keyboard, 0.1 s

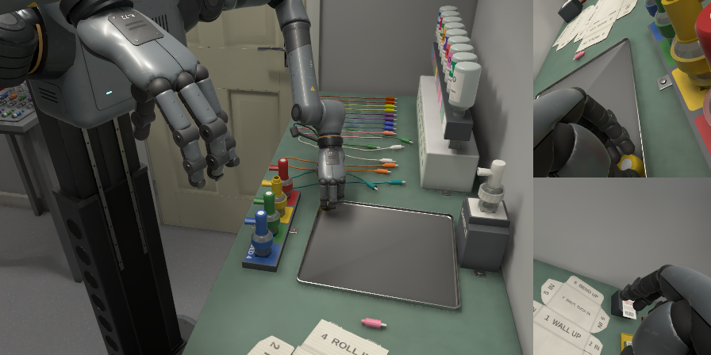R -98 222 423, 0 100 0, 79 0 -61, 96, tips 17 -13 122, 29 106 123, 6 107 125, -18 107 121. L 125 701 991, 0 100 0, -4 0 100, 15, tips 17 -30 123, 25 -61 125, 6 -61 124, -13 -40 64. Base. Camera 729, -2 53 85, 100 4 0

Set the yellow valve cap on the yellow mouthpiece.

L> d1 s1 x15 thumb 0 1 1 ring 0 0 -1
